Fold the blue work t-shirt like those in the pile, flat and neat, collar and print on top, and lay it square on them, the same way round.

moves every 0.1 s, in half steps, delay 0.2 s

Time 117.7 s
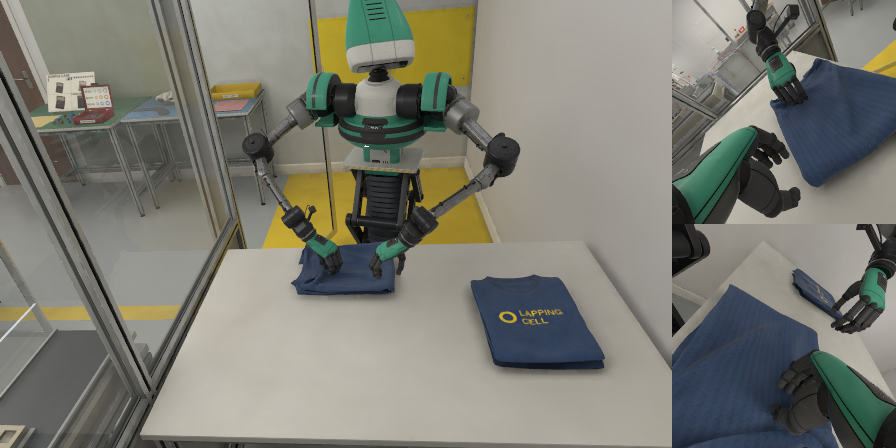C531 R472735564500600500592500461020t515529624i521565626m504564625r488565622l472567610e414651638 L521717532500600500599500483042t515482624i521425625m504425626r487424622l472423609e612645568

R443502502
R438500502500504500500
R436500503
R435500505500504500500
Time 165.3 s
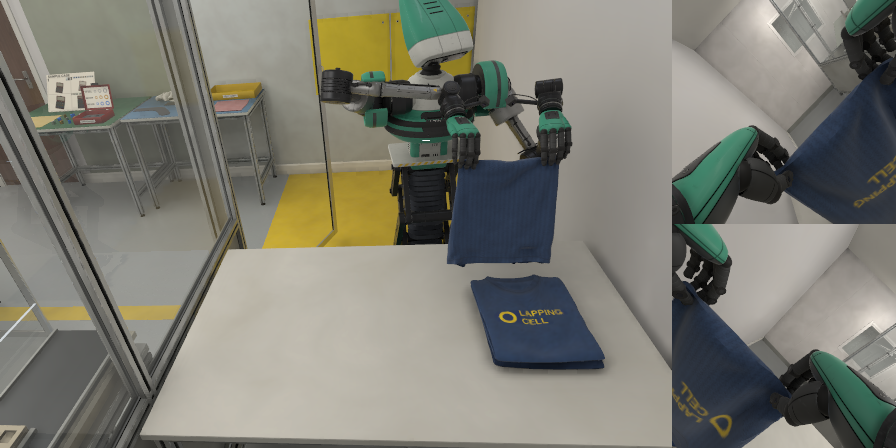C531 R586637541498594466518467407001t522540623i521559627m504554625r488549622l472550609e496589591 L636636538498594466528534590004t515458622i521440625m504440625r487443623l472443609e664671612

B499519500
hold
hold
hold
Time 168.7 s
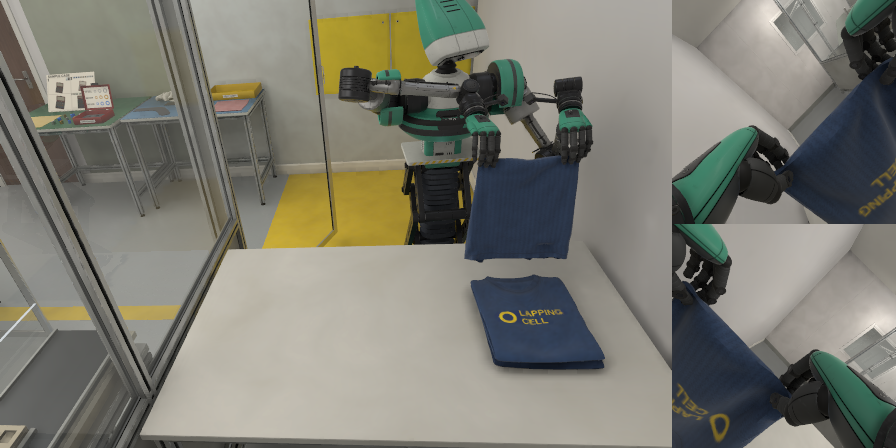C531 R594637541498594466517467407001t522540623i521559627m504554625r488549622l472550609e505589591 L644636538498594466528533590004t515458622i521440625m504440625r487443623l472443609e673671612

R506500479 L507502481
R506500479 L505502482
R504502483 L505502485
R502502487 L504500486
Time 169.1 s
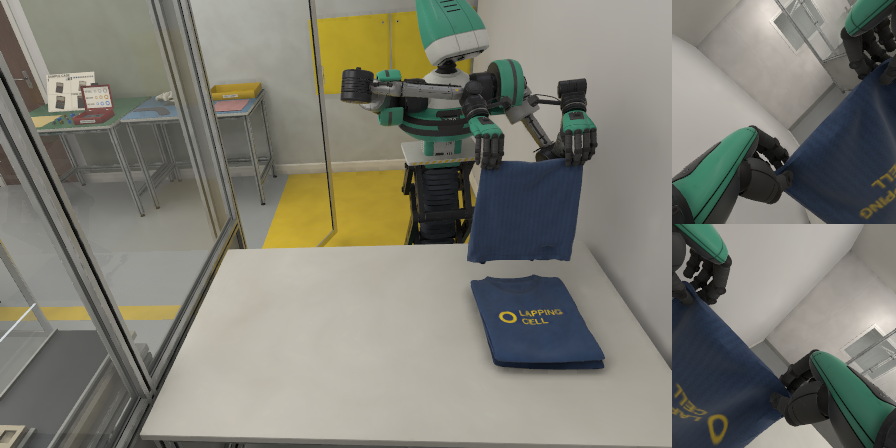C531 R595637537498594466517467407001t522540623i521559627m504554625r488549622l472550609e507590590 L645636534498594466528533590004t515458622i521440625m504440625r487443623l472443609e673670611

R502500493
hold
hold
hold
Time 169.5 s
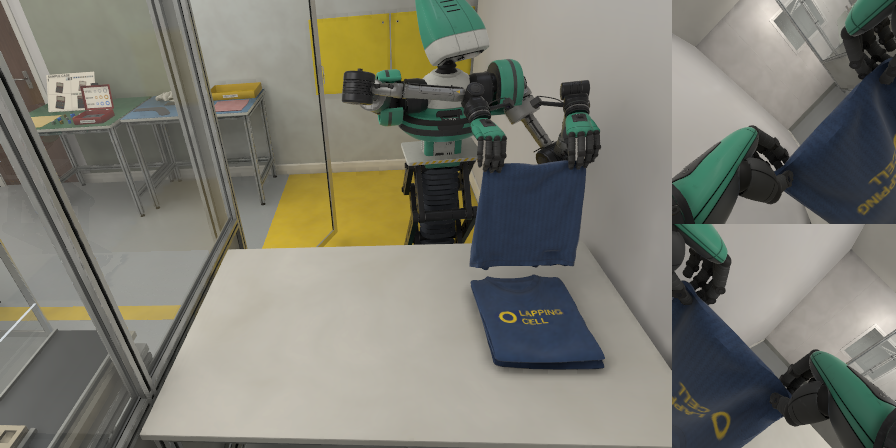C531 R595637534498594466517467407001t522540623i521559627m504554625r488549622l472550609e508590589 L646637532498594466528533590004t515458622i521440625m504440625r487443623l472443609e673669611

hold
hold
hold
L501498501
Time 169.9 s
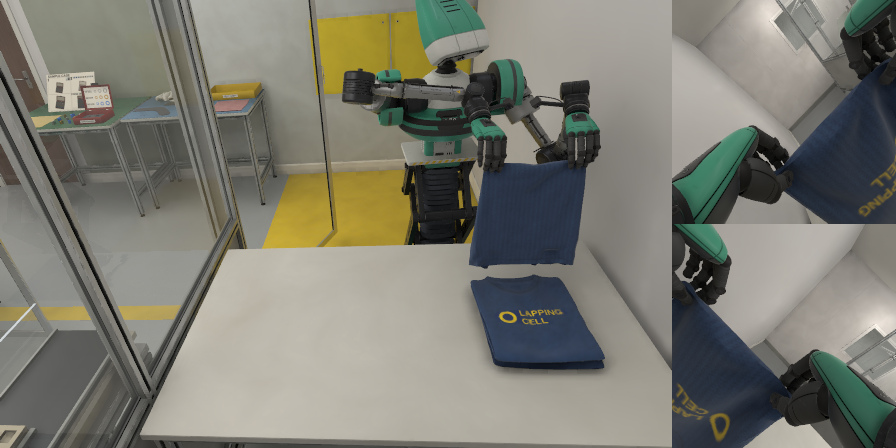C531 R595637534498594466517467407001t522540623i521559627m504554625r488549622l472550609e508590589 L646637532498594466528533590004t515458622i521440625m504440625r487443623l472443609e673669611

hold
hold
hold
hold
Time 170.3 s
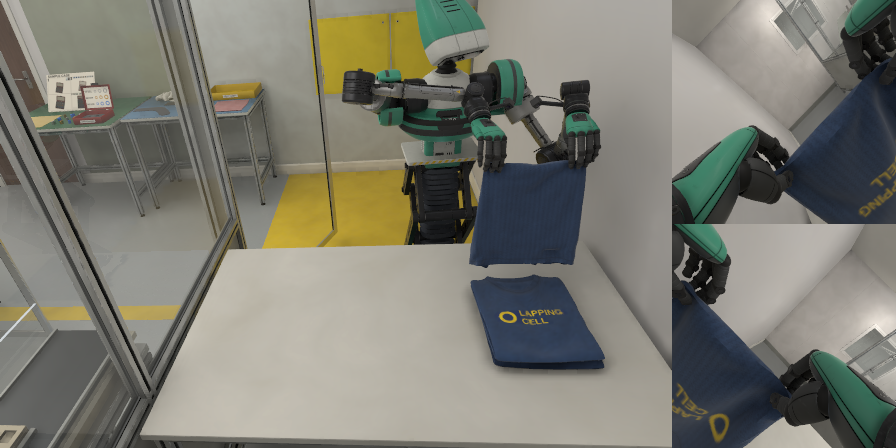C531 R595637534498594466517467407001t522540623i521559627m504554625r488549622l472550609e508590589 L646637532498594466528533590004t515458622i521440625m504440625r487443623l472443609e673669611

hold
hold
hold
hold
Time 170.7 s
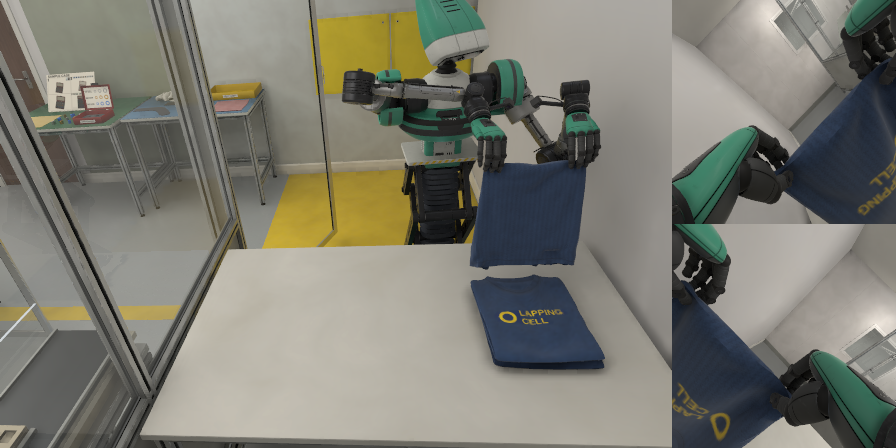C531 R595637534498594466517467407001t522540623i521559627m504554625r488549622l472550609e508590589 L646637532498594466528533590004t515458622i521440625m504440625r487443623l472443609e673669611

hold
hold
hold
R502504506 L502504506
R504510510 L505510512
